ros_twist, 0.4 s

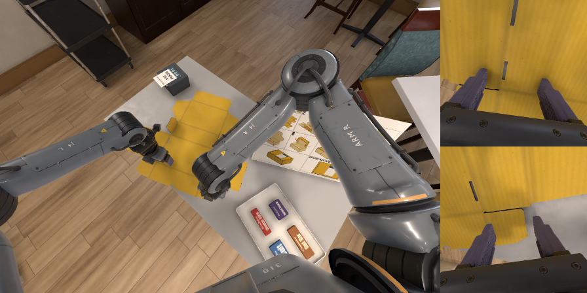R 300 -12 830, 8 9 -99, -65 -75 -12, 60. L 499 148 815, 0 0 -100, -65 -76 0, 80. Base. Head -20 69. Camera 213 -19 1508, 34 -13 -93, -35 -94 0

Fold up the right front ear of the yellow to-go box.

right_twist: {linear: {x: -0.002, y: 0.001, z: -0.010}, angular: {x: 0.00, y: 0.00, z: 0.00}}
right_gripper: {position: 0.060}
left_twist: {linear: {x: 0.000, y: 0.000, z: 0.000}, angular: {x: 0.00, y: 0.00, z: 0.00}}
left_gripper: {position: 0.080}
cmd_vel: {linear: {x: 0.000, y: 0.000}, angular: {z: 0.000}}
head: {pan: 0.00, tilt: 0.00}
